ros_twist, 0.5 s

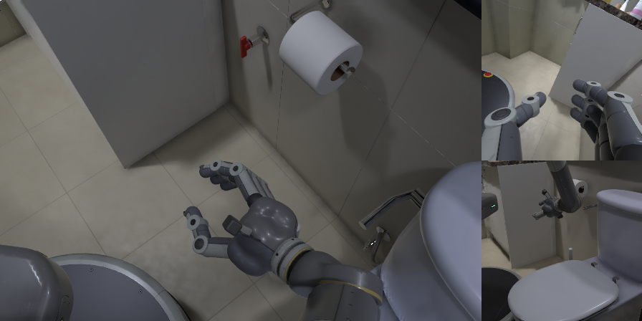R 310 333 633, -73 57 -37, 48 82 32, 47, tips 0 -41 176, 30 29 178, 0 29 178, -30 29 178. Camera 414 70 1297, -8 45 -89, 99 13 -3

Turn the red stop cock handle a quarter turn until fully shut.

twist: {linear: {x: -0.020, y: 0.084, z: -0.001}, angular: {x: 0.00, y: -0.43, z: 0.80}}
gripper: {position: 0.030}
thumb: {thumb_x: 0.000, thumb_y: 0.013, thumb_z: 0.000}
index: {index_x: 0.000, index_y: -0.003, index_z: 0.000}
middle: {middle_x: 0.000, middle_y: -0.003, middle_z: 0.000}
ring: {ring_x: 0.000, ring_y: -0.003, ring_z: 0.000}
